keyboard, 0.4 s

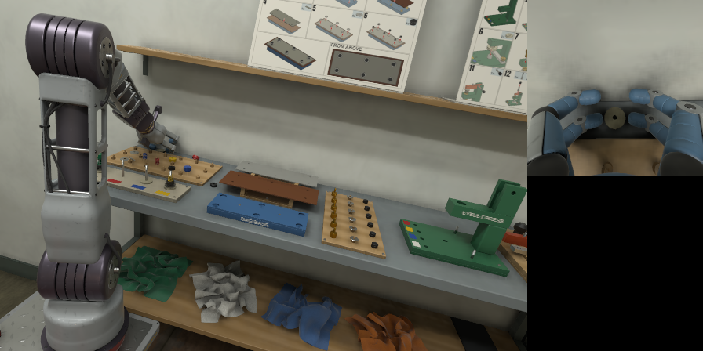R -310 368 1098, 16 62 77, 98 0 -20, 35, tips 18 -25 130, 18 26 130, -18 26 130, -18 -25 131. Base. Camera 379, 6 36 93, 99 -15 0

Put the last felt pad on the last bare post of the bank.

> f1 x10 thumb 0 4 0 index 0 -7 0 middle 0 -7 0 ring 0 7 0
